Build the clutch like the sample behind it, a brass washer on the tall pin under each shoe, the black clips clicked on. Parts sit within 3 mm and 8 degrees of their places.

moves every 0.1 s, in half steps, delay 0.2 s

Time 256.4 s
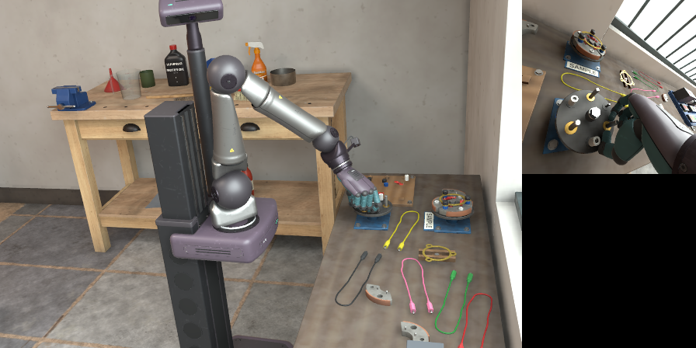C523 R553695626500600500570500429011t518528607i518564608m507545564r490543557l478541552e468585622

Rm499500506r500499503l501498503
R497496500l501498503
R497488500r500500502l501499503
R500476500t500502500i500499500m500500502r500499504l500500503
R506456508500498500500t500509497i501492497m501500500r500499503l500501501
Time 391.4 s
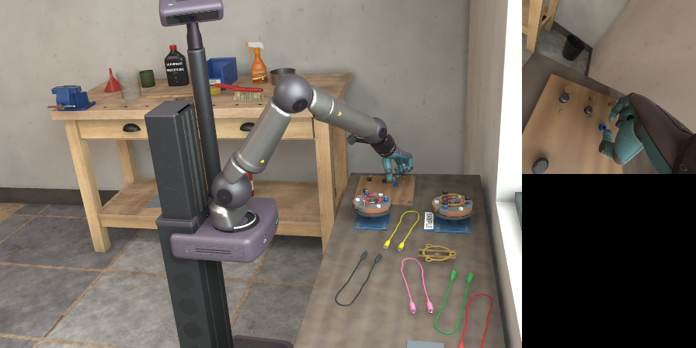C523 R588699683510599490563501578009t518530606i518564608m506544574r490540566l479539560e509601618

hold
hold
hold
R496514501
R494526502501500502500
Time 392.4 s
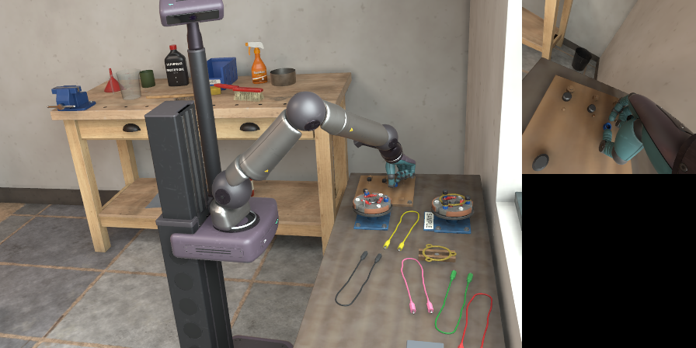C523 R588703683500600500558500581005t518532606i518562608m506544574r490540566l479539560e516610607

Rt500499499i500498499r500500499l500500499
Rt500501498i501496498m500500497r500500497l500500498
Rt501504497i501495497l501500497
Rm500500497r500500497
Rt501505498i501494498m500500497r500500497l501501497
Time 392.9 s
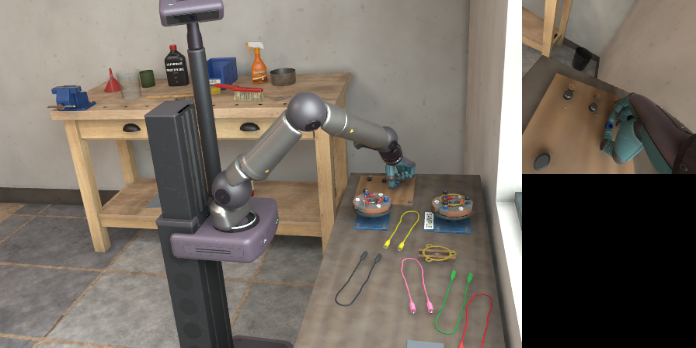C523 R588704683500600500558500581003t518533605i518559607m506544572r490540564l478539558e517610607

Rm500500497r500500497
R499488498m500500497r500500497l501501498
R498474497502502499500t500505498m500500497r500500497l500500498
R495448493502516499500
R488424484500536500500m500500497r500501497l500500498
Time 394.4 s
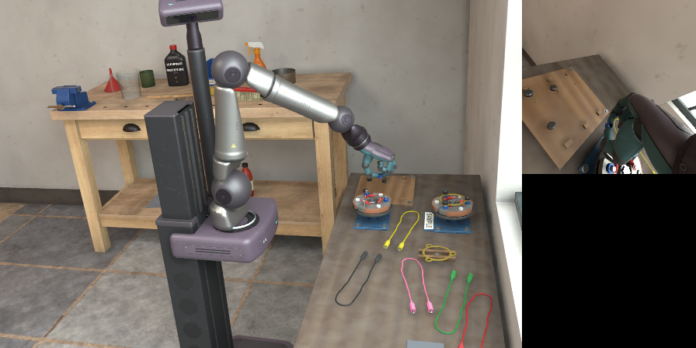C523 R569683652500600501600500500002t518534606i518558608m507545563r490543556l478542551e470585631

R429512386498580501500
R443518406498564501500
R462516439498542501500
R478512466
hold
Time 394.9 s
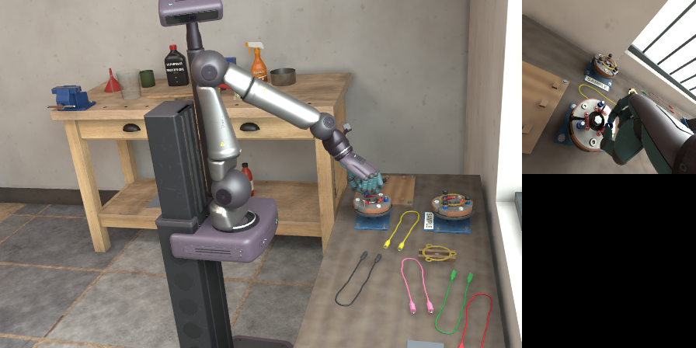C523 R556684631500600502587500450002t518534606i518558608m507545563r490543556l478542551e456584637

hold
hold
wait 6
R500500497
R500502497497500500500
R499504496
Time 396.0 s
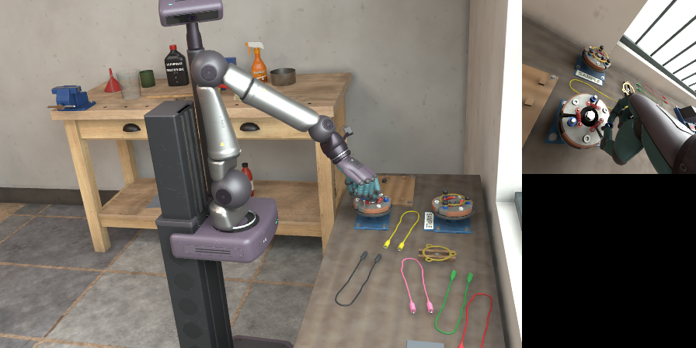C523 R554686627500600501582501442002t518534606i518558608m507545563r490543556l478542551e456584637

R499506496
R499508496
R499512498
R499518498
R499526498t501504499i501496498
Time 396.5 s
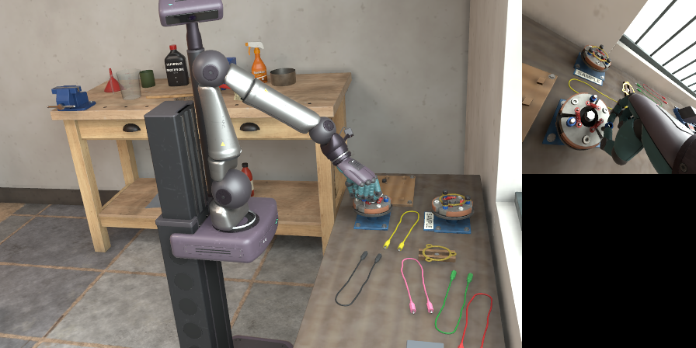C523 R554687626500600500582500442002t518534606i519558608m507545563r490543556l478542551e457584637

R499522498t500501499i500498499
R499516498t500499500i500501500
Rt500497500i500504500
Rt500495501i500504500
Rt500497500
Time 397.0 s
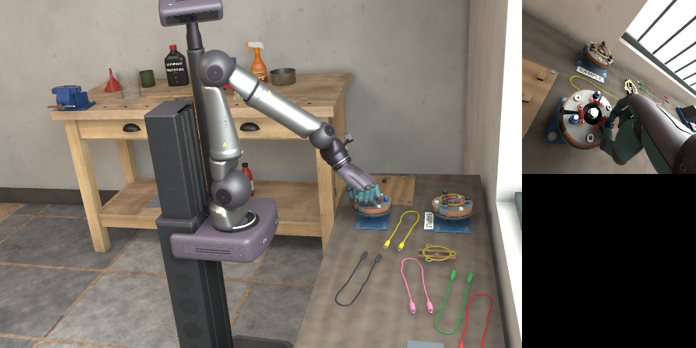C523 R554691626500600499582500442004t518533606i518559608m507545563r490543556l478542551e460584635

Rt500499499
Rt500501499
Ri499501500
R500498500
R500488500i499502500
R499476498t499497500i499505500m500499502r500499502l500499501
R503452493m500499506r500498504l500498504
R510436486500498500500i500503500m500498507r500497505l501497504
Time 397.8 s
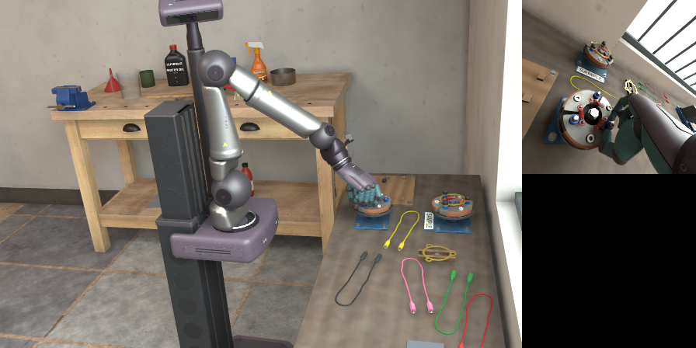C523 R554690626500600500582500442009t518530606i518564608m507545563r490543556l478542551e460584635

R531436464500494500500t500499501m500499507r500499506l501499505
R554446437500488500500m500500505
R574468414500484500500m500501504r500500504l500500503
R583484399500484500500
R588494396500482500500r500500502l500500502
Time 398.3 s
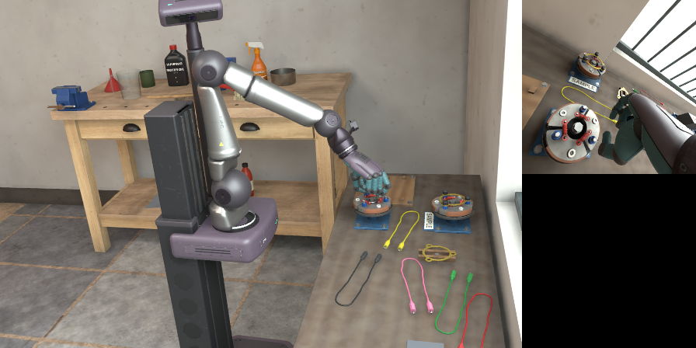C523 R559680620500600500584500445013t517527606i518567608m507543572r490541563l479539557e457584637

R588498393500482500500
R588498393499482498500r500500501e583518427
R588498393499482498500e579524417
R588498393500482497500
R587500394500482497500
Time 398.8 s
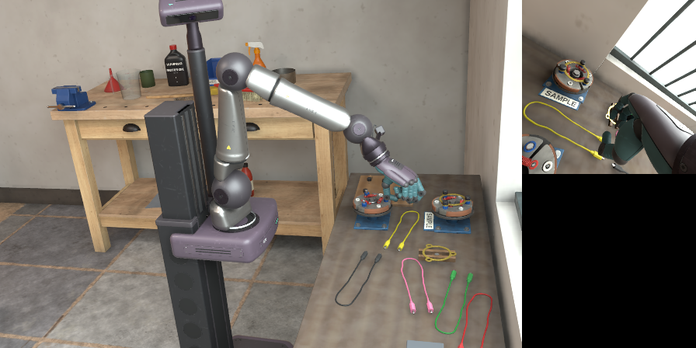C523 R576679602499600500589501455013t517527607i518567608m507544574r490541566l478539559e473585627

R586510397500482497500
R581526401500484500500
R570554416500484500500
R554582435499484498500
R534592459500488497500
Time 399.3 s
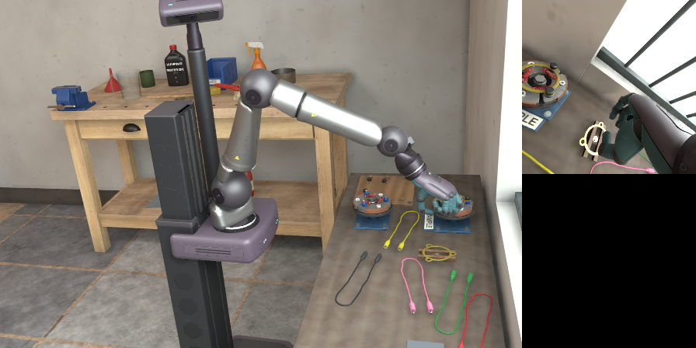C523 R594680582499600500594501466013t517527607i518567608m507544574r490540566l478539559e489593609

R517586476
R506558491
hold
hold
hold
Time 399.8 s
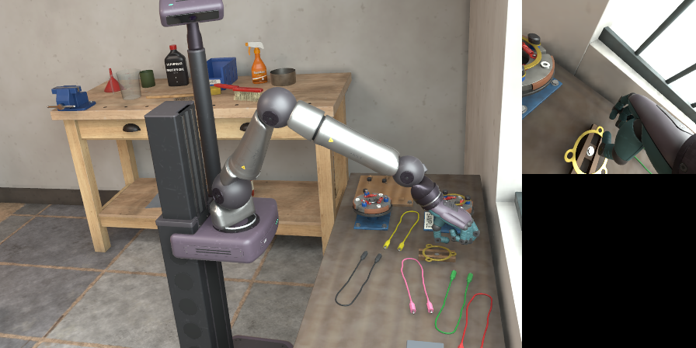C523 R602696573500600501596500474013t517527607i518567608m507544574r490540566l478539559e498603597

hold
hold
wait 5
R496516501498500501500
R494534499
R494540499498498501500
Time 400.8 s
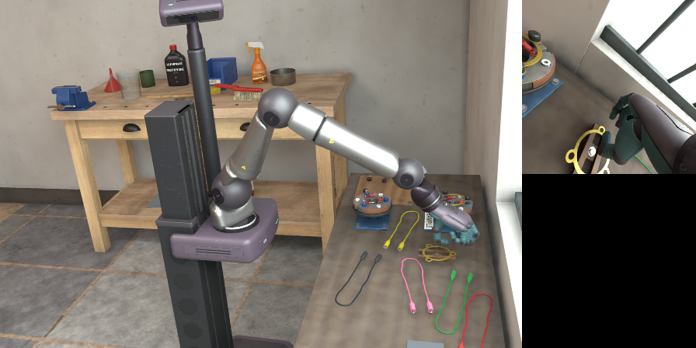C523 R602697573500600500596500473013t517527607i518567608m507544574r490540566l478539559e499603597

R496534498t500505500i500495500
R497520500
Ri500495500
R498504501i500495500
Rt500501500i501495500
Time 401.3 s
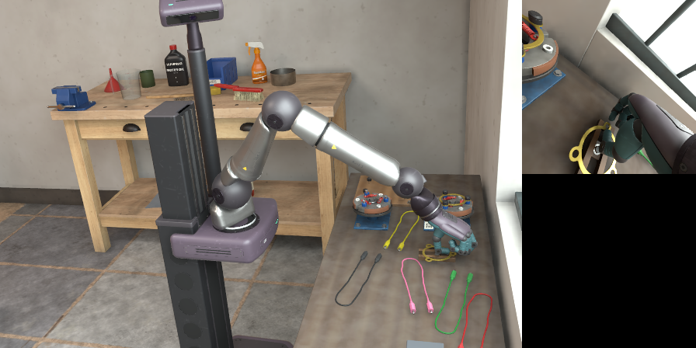C523 R601703573499600500597500474007t517531607i518563608m507544574r490540566l478539559e501605596

Rt500502500i501495500
Rt500499499i500499499
Rt500501498i500498498m500500499r500500499l501500499
Rt501502498i501497498m500500497r500500497l501500498
Rt501504499i501496499l501500497
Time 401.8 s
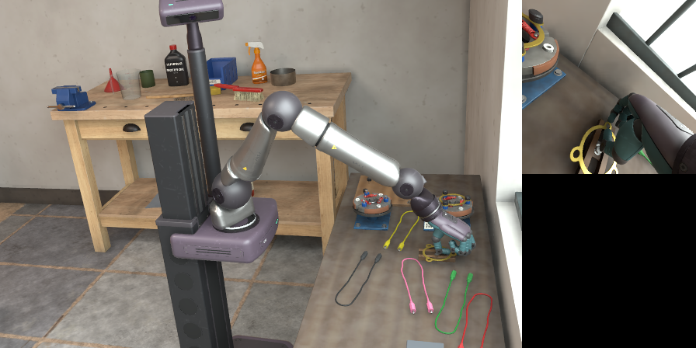C523 R601704573499600500597500474005t517531606i518559608m507544574r490540566l478539559e501605596

Rm500500497r500500497
R498498501m500500497r500500497l500500498
R498492501m500500497l500501498
R498478501i500496498r500501498
R495452506
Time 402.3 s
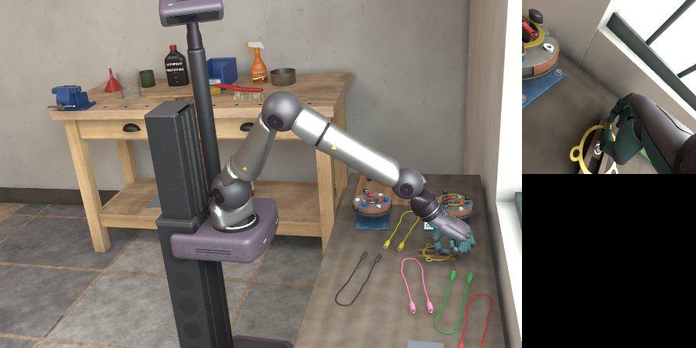C523 R601704573499600500597500474004t518532606i519559608m507544570r490540562l479539556e501605596

R490424517
R476408542
R462406571501500502500
R447420599
R438442617
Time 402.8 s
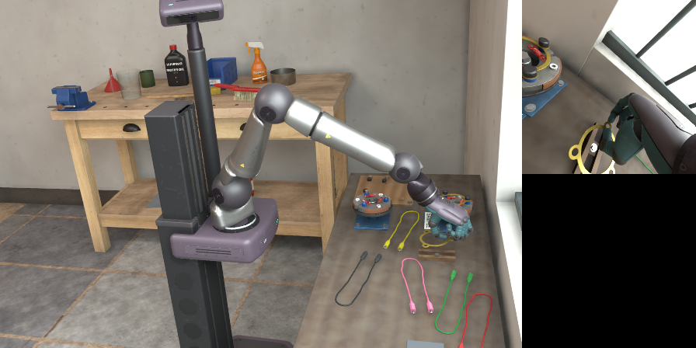C523 R599692577500600499597500474004t518532607i518559608m507544568r490541560l479540555e497601599

R431466627
R429482631501502502500
R428492634
R427498635501500504500
R426502634
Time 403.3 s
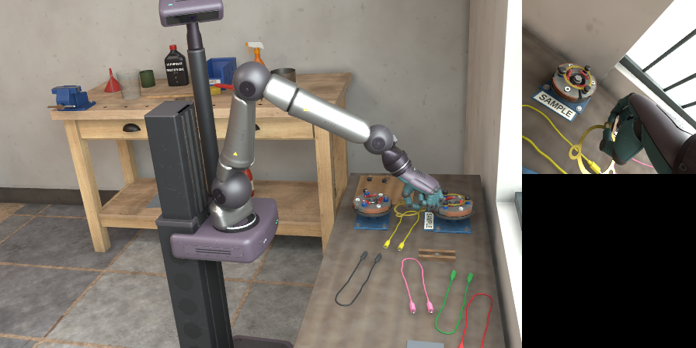C523 R587683600499600500597501474004t518532607i518559608m507544568r490541560l479540555e484590616

R428504630
R436510614501500502500
R447514594
R465512561
R482508533501500502500
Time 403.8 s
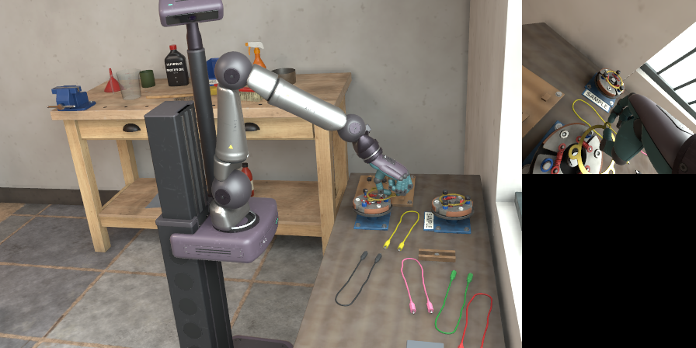C523 R573684626497600500596502474004t518532607i518559608m507544568r490541560l479540555e472585630

hold
hold
hold
hold
R499502498499496506500
R499504496499492508500
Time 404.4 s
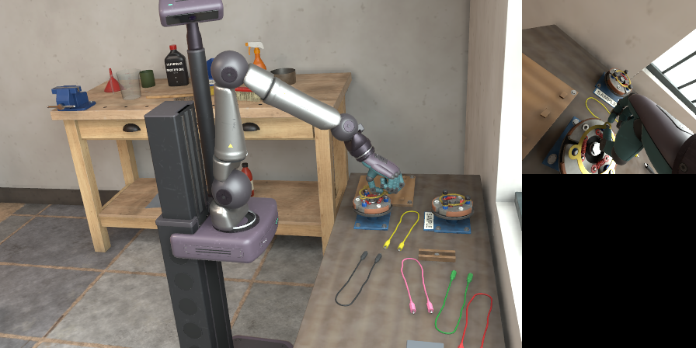C523 R570685631497600500596503474004t518532607i518559608m507544568r490541560l479540555e470585632

R499504496499494508500
hold
hold
hold
hold
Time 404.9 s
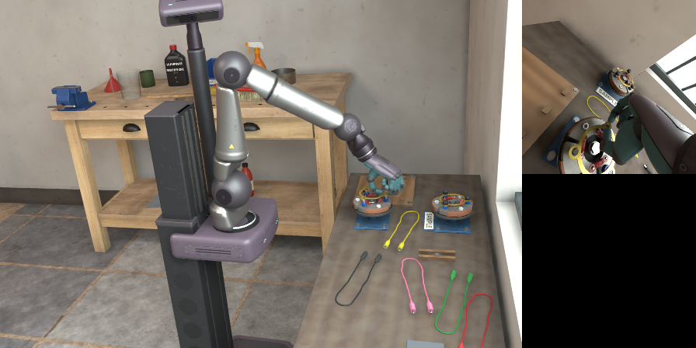C523 R570686631493600499597507476004t518532607i518559608m507544568r490541560l479540555e472585631

hold
hold
R500500497
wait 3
R496498498
hold
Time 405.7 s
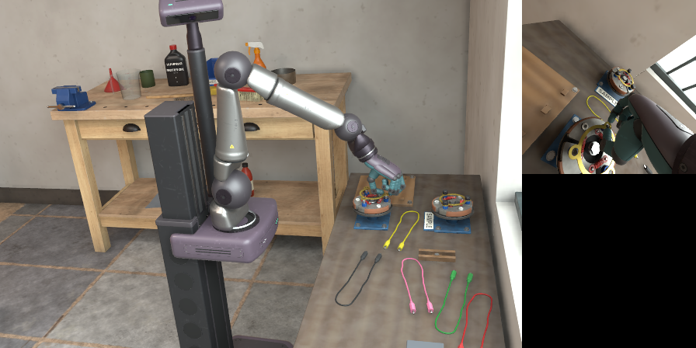C523 R570686631492600499597507477004t518532607i518559608m507544568r490541560l479540555e472585631

hold
R497500500497500500500
R499500498494498499500
R499502498t499503498m500500499
R498504497
R498504497500500500500
